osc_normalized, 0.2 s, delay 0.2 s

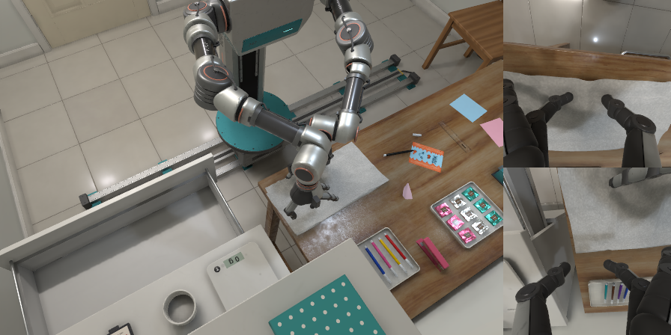R 777 -269 862, 14 0 -99, -1 100 0, 51, tips 0 -35 145, 23 103 129, 0 33 147, -23 102 129. L 641 -113 771, 8 6 -100, -4 100 5, 43, tips 0 32 145, 23 -103 129, 0 -29 147, -23 -102 129. Base. Camera 1056 -612 1857, -43 24 -87, 48 88 1

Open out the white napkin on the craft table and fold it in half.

[0.000, 0.000, 0.000, 0.000, 0.000, 0.000, 0.20, 0.000, 0.000, 0.000, 0.000, 0.000, 0.000, 0.000, 0.000, 0.000, 0.000, 0.000, 0.000, 0.002, 0.001, -0.011, 0.000, 0.000, 0.000, 0.31, 0.000, 0.000, 0.000, 0.000, 0.000, 0.000, 0.000, 0.000, 0.000, 0.000, 0.000, 0.000, 0.000, 0.000, 0.000]
